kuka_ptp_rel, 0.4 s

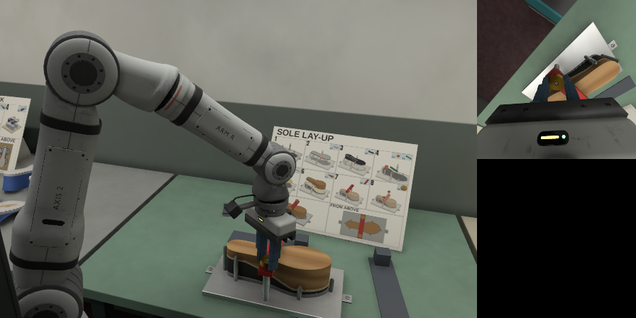R joints 68 10 117 0 53 167, 216 -393 120, -1 1 -100, 82 58 0, 29. Torso joints 379. Base. Camera -472 -333 631, 93 1 -38, 2 -100 2

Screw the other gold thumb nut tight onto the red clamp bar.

PTP_REL {A1 0.11, A2 -0.16, A3 0.20, A4 0.03, A5 -0.11, A6 -1.06}
GRIP(38.8)
